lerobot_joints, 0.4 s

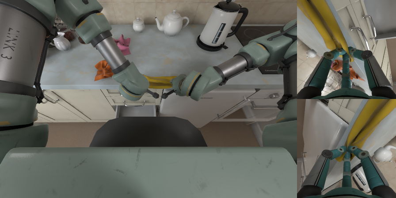R joints 98 34 -120 143 70 -104 151, 441 -147 926, 62 0 -79, 79 0 62, 0, tips 0 -8 148, 7 5 149, -4 5 148. L joints 116 0 -137 134 -157 81 -54, 442 44 926, 61 0 -79, -79 0 -61, 0, tips 0 10 148, 5 -6 148, -5 -5 147. Torso joints 369. Base. Head 0 60. Camera 92 -1 1386, 50 0 -87, 0 -100 0
{"right_j1.pos": 97.5, "right_j2.pos": 33.6, "right_j3.pos": -120.4, "right_j4.pos": 143.3, "right_j5.pos": 69.6, "right_j6.pos": -104.1, "right_j7.pos": 151.4, "right_grip.pos": 0, "right_thumb_x.pos": 0.0, "right_thumb_y.pos": -8.2, "right_thumb_z.pos": 147.9, "right_index_x.pos": 6.6, "right_index_y.pos": 5.1, "right_index_z.pos": 149.2, "right_middle_x.pos": -4.3, "right_middle_y.pos": 4.8, "right_middle_z.pos": 148.2, "left_j1.pos": 116.4, "left_j2.pos": -0.4, "left_j3.pos": -136.9, "left_j4.pos": 134.2, "left_j5.pos": -156.7, "left_j6.pos": 80.7, "left_j7.pos": -54.5, "left_grip.pos": 0, "left_thumb_x.pos": 0.0, "left_thumb_y.pos": 9.6, "left_thumb_z.pos": 147.5, "left_index_x.pos": 4.6, "left_index_y.pos": -5.9, "left_index_z.pos": 147.8, "left_middle_x.pos": -4.9, "left_middle_y.pos": -5.4, "left_middle_z.pos": 147.3, "t1.pos": 368.7, "forward.pos": 0.0, "left.pos": 0.0, "turn_left.pos": 0.0, "pan.pos": -0.1, "tilt.pos": 59.9}

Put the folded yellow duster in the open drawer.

{"right_j1.pos": 107.6, "right_j2.pos": 36.0, "right_j3.pos": -114.8, "right_j4.pos": 139.6, "right_j5.pos": 85.3, "right_j6.pos": -93.6, "right_j7.pos": 137.4, "right_grip.pos": 41, "right_thumb_x.pos": 0.0, "right_thumb_y.pos": 28.1, "right_thumb_z.pos": 119.3, "right_index_x.pos": -36.2, "right_index_y.pos": -20.9, "right_index_z.pos": 101.4, "right_middle_x.pos": 36.5, "right_middle_y.pos": -20.8, "right_middle_z.pos": 101.7, "left_j1.pos": 124.2, "left_j2.pos": 6.4, "left_j3.pos": -130.8, "left_j4.pos": 131.1, "left_j5.pos": -135.3, "left_j6.pos": 68.8, "left_j7.pos": -67.3, "left_grip.pos": 37, "left_thumb_x.pos": 0.0, "left_thumb_y.pos": -26.3, "left_thumb_z.pos": 119.8, "left_index_x.pos": -34.2, "left_index_y.pos": 19.6, "left_index_z.pos": 103.1, "left_middle_x.pos": 32.9, "left_middle_y.pos": 18.8, "left_middle_z.pos": 104.6, "t1.pos": 368.7, "forward.pos": -0.1, "left.pos": 0.0, "turn_left.pos": 0.0, "pan.pos": -0.1, "tilt.pos": 59.9}
